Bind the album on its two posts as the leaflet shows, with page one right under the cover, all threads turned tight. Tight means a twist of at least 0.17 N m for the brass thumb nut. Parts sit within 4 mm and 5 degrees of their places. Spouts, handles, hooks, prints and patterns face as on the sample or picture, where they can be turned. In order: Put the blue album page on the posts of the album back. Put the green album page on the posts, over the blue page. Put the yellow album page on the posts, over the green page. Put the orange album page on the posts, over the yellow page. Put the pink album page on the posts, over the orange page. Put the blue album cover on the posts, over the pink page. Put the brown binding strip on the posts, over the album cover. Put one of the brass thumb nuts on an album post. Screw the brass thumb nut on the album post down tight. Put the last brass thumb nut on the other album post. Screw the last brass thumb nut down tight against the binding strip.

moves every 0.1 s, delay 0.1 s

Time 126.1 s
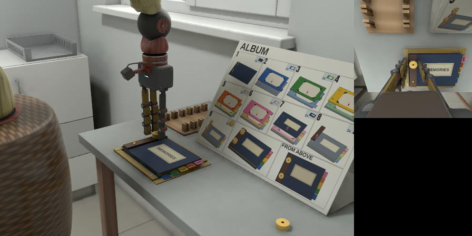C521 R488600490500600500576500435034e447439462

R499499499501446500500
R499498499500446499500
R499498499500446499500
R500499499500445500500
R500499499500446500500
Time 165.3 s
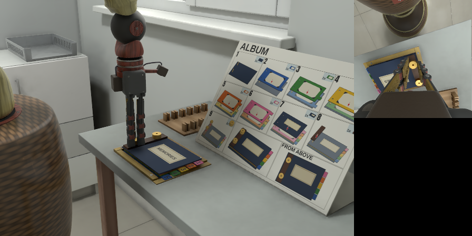C521 R474600480501600500462500592023e441434458

hold
hold
hold
R500499498500522500500
R500500498500544500500
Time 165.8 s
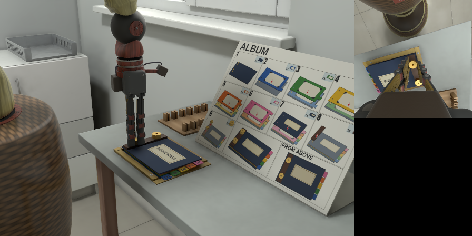C521 R474600480501600500472500596022e441434458

R500500498500554500500
R500501498500555500500
R500501499500556500500
R499501499500556500500
R499501499500556499500
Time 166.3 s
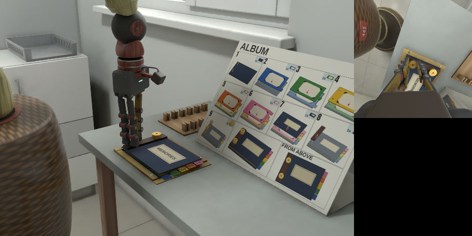C521 R474600480500600500563500577022e441435458

R499501499500555499500
R499501499500555500500
R499501499501556500500
R499501499501556500500
R499501500500556500500
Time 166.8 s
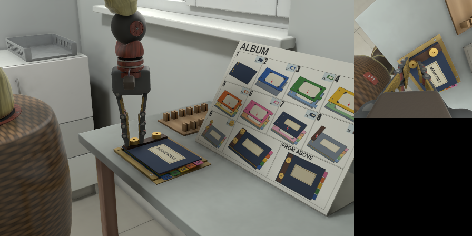C521 R474600480501600500600500491022e441435457

R499501500500556500500
R500501499500555500500
R500501499500555500500
R500501499500556499500
R500501499500556499500
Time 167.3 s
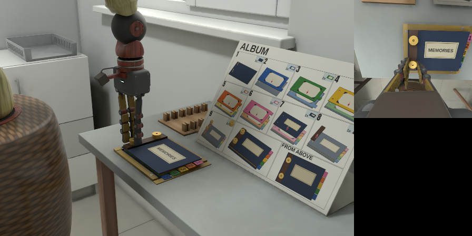C521 R474600480500600500548500412022e441435458

R500501499500556499500
R500501499500556500500
R501501499500555500500
R501501499500555499500
R501501499500556499500
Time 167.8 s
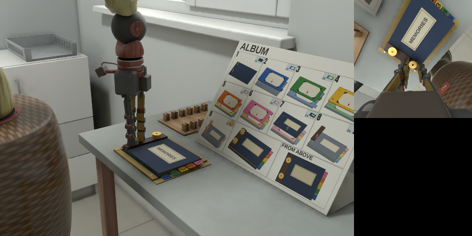C521 R474601480500600500454500411022e441435458

R501501499500556499500
R501501499501556499500
R501501499500555499500
R501501498500555499500
R501501498500556499500
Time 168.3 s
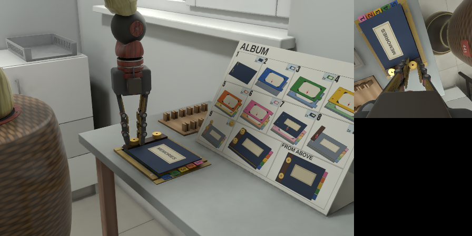C521 R474601480501600500401501489022e441435457

R501501498501556499512
R500501498500556499500
R500501498500552499500
R500501498500534500500
hold
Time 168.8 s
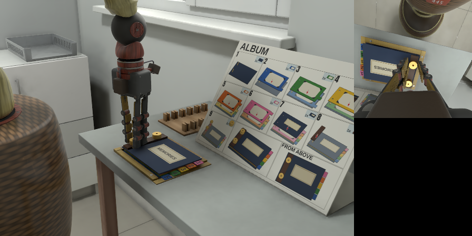C521 R474601480501600500428500570034e441436457

hold
hold
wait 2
R500497499500478500500
R500496499500457500500
R500496500500447500500
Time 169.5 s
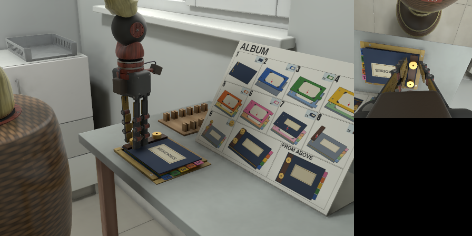C521 R474601479501600500417501555034e440435457

R500497500500446500500
R500497500500445500500
R500498499500446500500
R500498499500446500500
R499499499500446500500
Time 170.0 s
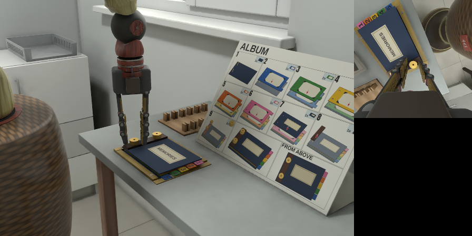C521 R474600480501600500407501462034e440435457

R499499499500446501500
R499499499500446501500
R500498499500445500500
R499499499500445500500
R499499499500446500500
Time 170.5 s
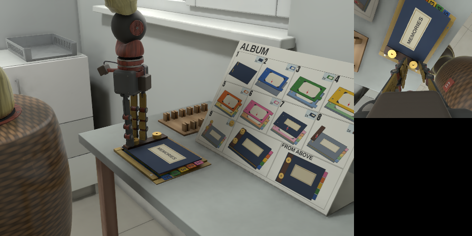C521 R474600480501600500480500402034e440434457

R499499499500446500500
R499499499500446500500
R499499499500446501500
R500499499500446501500
R500498499500446500500
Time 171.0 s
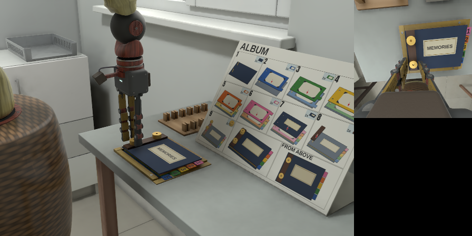C521 R474600480500600500570500428034e441435457

R500498498500445500500
R499498498500445500500
R500499499500446500500
R500499499500446500500
R500499499500446500500
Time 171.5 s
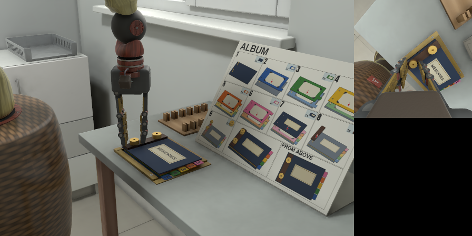C521 R474600480500600500598500518034e441434457

R500499499500446500500
R500499499500446500500
R500498499500445500500
R500498499501445500500
R500498499501446500466
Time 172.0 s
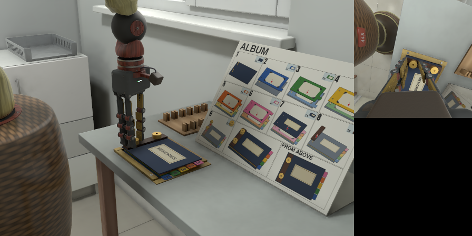C521 R474600479501600500539500592034e441434457

R500499499500446500500
R500499499500449500500
R500499500500467500500
hold
R499498499
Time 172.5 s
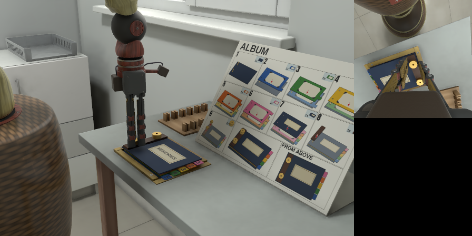C521 R474600480501600500464500593028e441434458

hold
hold
hold
R500499498500522500500
R500499498500544500500
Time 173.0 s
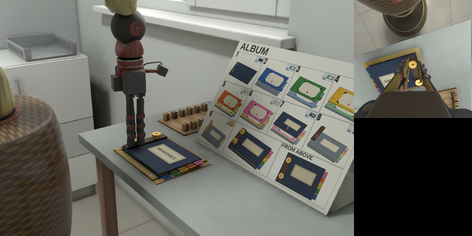C521 R474600480501600500466500594022e441434458

R500500498500554500500
R500500499500555500500
R500500499500555500500
R499500499500555500500
R499500499500555500500
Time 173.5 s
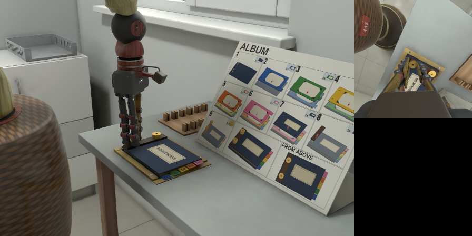C521 R474600480500600500556500583022e441434458

R499500499500556500500
R499500499500556500500
R499500500500555500500
R499500500500555499500
R500500500500555499500
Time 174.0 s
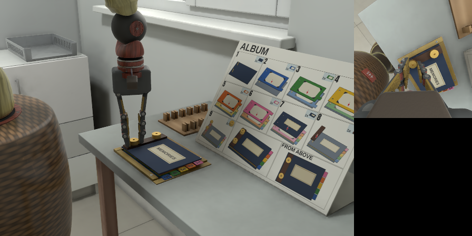C521 R474600480500600500600500499022e441434458

R500500499500556500500
R500500500500556500500
R500500500500555500500
R500500500501555499500
R500500500501555499500
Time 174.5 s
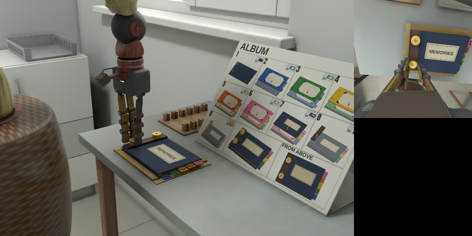C521 R474600480500600500555500416022e441435458

R501500500500555500500
R501500499500555500500
R501500499500555499500
R501500499500556499500
R501500499501556499500
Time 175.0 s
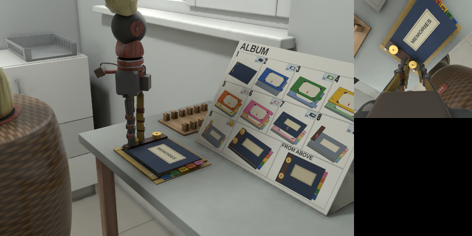C521 R474600480500600500461500408022e441435458

R501500499501555499500
R501500499500555499500
R501500499500555499500
R501500499500555499500
R501500498500555499500
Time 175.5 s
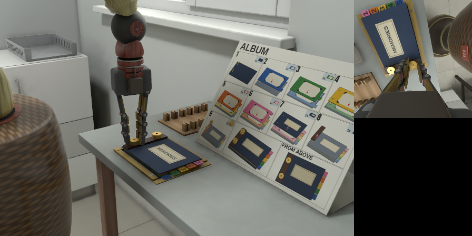C521 R474601480500600500402500481022e441435458

R501500498500556499512
R501500498500556499500
R500500498500552499500
R500500498500533499500
R500499499500513499500
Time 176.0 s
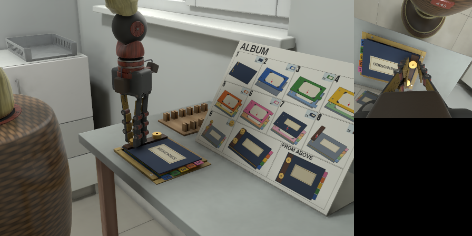C521 R474601480500600500427500568029e441435457

hold
hold
hold
hold
R499498499500477500500
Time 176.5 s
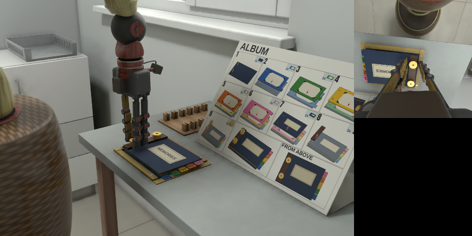C521 R474601480501600500430501571034e441435457

R499497499500455500500
R500497499500445500500
R500497499500444501500
R499498499500443501500
R499499499500443500500
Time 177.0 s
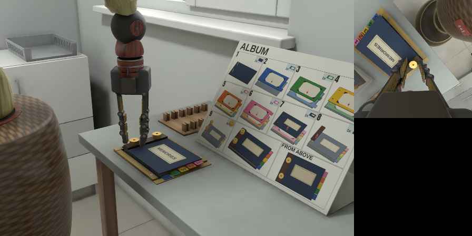C521 R474600480501600500401501488034e441435457

R499499499500444500500
R499499499500444500500
R500499499500444500500
R500499499500444500500
R500498499500444501500
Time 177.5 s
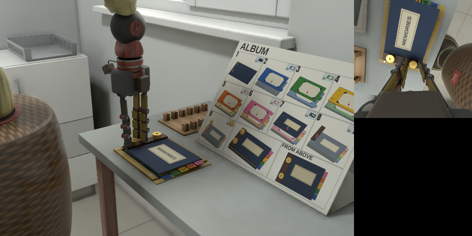C521 R474600480501600500458501409034e441435457

R499499499500443501500
R499499499500443500500
R499499499500444500500
R499498499500444500500
R500498499500444500500
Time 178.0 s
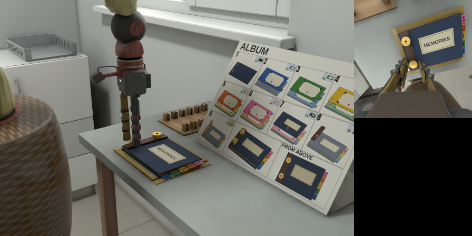C521 R474600480500600500555500417034e441435457

R500498499500444500500
R500499499500444500500
R499499499500443500500
R500499499500443500500
R500498499500444500500
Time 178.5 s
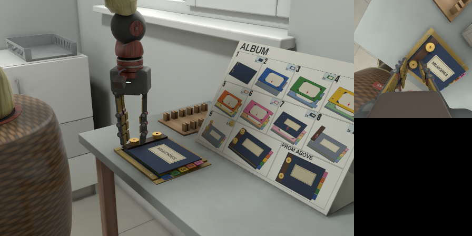C521 R474600480501600500600499503034e441434458

R500498499500444500500
R500499499500444500500
R500499499500444500466
R500499499500443500500
R500498499500447500500
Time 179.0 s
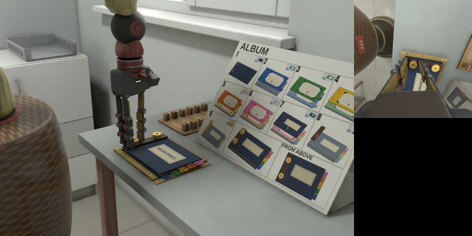C521 R474600480501600500550500586034e441434458

R499498499500466500500
hold
hold
R500499498
hold
